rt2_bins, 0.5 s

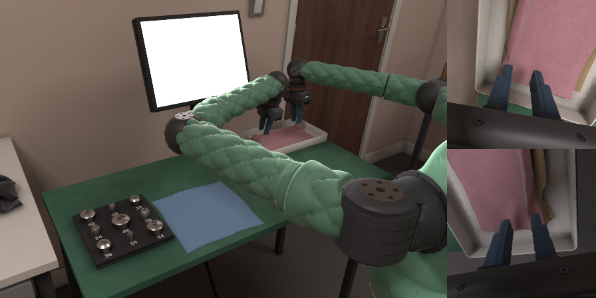R 956 -86 65, -14 -4 -99, 96 25 -14, 24. L 904 84 63, 20 5 -98, -95 -24 -21, 24. Base. Camera -360 696 727, 83 -29 -48, -31 -95 4

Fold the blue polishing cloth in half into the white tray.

0 95 120 159 134 108 128 146 98 123 160 121 150 129 147 128 128 128
